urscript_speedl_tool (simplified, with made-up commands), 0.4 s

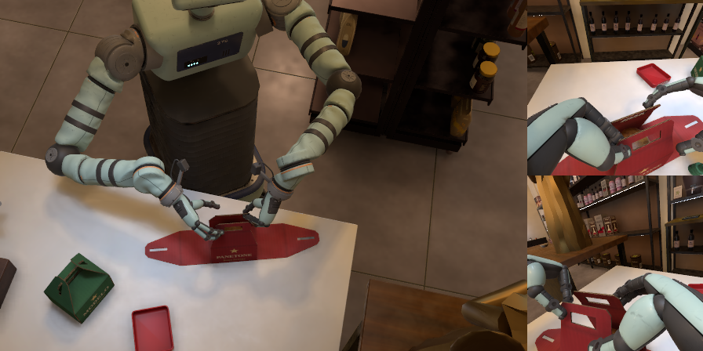R -55 1427 648, 83 55 12, 14 0 -99, 58, tips 12 4 104, 18 75 106, 3 75 105. L 17 1423 656, -62 76 21, -10 -33 94, 0, tips 13 -28 104, 15 -37 104, 2 -37 105. Base. Camera 1581, 4 88 48, 100 -4 0

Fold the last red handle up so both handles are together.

right: speedl(in_tool([0.003, 0.015, 0.005, -0.16, 0.01, 0.09]), a=5)
right: rq_move(71)
right: set_thumb([0.000, 0.000, 0.000])
right: set_index([0.000, 0.000, 0.000])
right: set_middle([0.000, 0.000, 0.000])
left: speedl(in_tool([-0.001, 0.024, 0.001, 0.11, 0.01, 0.09]), a=5)
left: rq_move(255)
left: set_thumb([0.000, 0.000, 0.000])
left: set_index([0.000, 0.000, 0.000])
left: set_middle([0.000, 0.000, 0.000])
set_base([0.000, 0.000, 0.000])
